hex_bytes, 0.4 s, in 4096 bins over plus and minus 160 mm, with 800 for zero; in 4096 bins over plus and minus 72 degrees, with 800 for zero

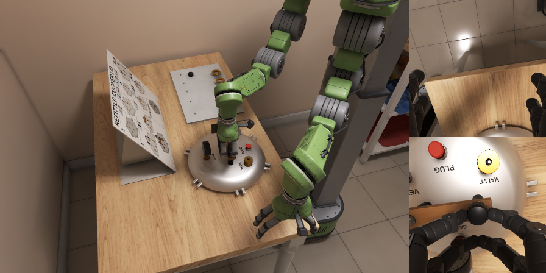R 51 843 744, 0 100 0, 14 0 -99, 21, tips 17 -18 146, 18 19 146, -18 6 142, -18 -5 142. L 195 792 419, 0 100 1, -100 0 -7, 126, tips 18 74 147, 18 -74 147, -18 -74 147, -18 74 147. Base. Camera 1730, -2 72 70, 100 3 0

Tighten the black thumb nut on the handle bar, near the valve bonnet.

8167B280380080BA5AF6980287D7A880075776580076077080089577B800800800800800800000800800800800800800800800800800800800800800800
